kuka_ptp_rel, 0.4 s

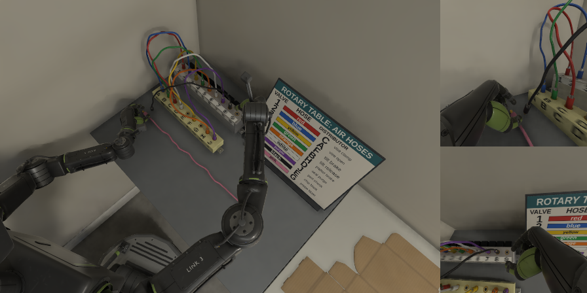R joints 98 34 -99 52 95 -53 74, 723 -238 221, 17 62 -77, 76 -58 -30, 13, tips 15 28 124, 15 67 125, 6 44 74, -10 41 66, -22 39 59. L joints 42 21 -61 82 -25 -73 128, 655 153 38, 73 -14 -67, -48 -80 -36, 13, tips 14 -27 125, 15 -67 126, 6 -43 74, -10 -41 66, -21 -39 59. Torso joints 458. Base. Camera 204 -361 1034, 39 15 -91, 38 -92 1

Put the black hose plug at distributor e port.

R: PTP_REL {A1 -0.02, A2 -0.02, A3 0.01, A4 -0.06, A5 0.02, A6 0.00, A7 -0.05}
R: GRIP(12.8)
L: PTP_REL {A1 0.30, A2 -0.77, A3 -0.20, A4 -1.87, A5 -0.80, A6 1.14, A7 0.53}
L: GRIP(12.7)
L: SET_thumb({thumb_x 0.4, thumb_y -1.0, thumb_z 0.0})
